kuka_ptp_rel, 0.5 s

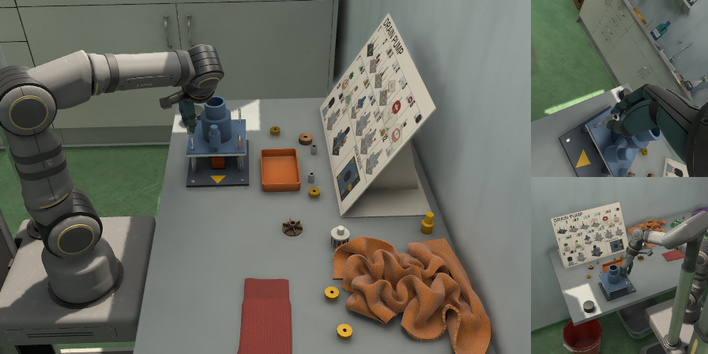R joints -29 -9 2 112 38 73 -89, 270 251 136, 0 0 -100, -35 94 0, 7, tips 13 28 104, 18 49 106, 3 47 104. Torso joints 375. Base. Camera 410 -754 809, 1 77 -63, 100 -3 -1

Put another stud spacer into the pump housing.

PTP_REL {A1 0.49, A2 0.27, A3 -1.31, A4 1.67, A5 2.54, A6 -0.03, A7 -3.06}
GRIP(0.0)
